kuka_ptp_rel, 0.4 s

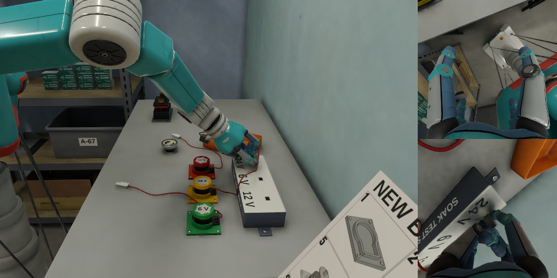R joints 96 61 -123 91 -137 40 -71, 628 -404 56, 66 -24 -71, 65 -29 70, 0, tips 0 24 80, 13 0 126, 0 -5 96, -10 0 124. L joints 145 48 -109 127 -44 58 -8, 276 87 254, 0 0 -100, 0 -100 0, 126, tips 0 73 123, 73 0 123, 0 -73 123, -73 0 123. Torso joints 401. Base. Camera 194 -931 441, 45 78 -44, 87 -49 1

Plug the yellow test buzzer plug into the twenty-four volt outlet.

R: PTP_REL {A1 0.03, A2 0.03, A3 0.00, A4 0.08, A5 -0.04, A6 0.05, A7 0.04}
R: GRIP(0.1)
R: SET_index({index_x 17.0, index_y 0.0, index_z 5.0})
R: SET_ring({ring_x -15.8, ring_y 0.0, ring_z 4.9})
L: PTP_REL {A1 0.03, A2 0.04, A3 0.01, A4 0.06, A5 0.00, A6 -0.01, A7 0.03}
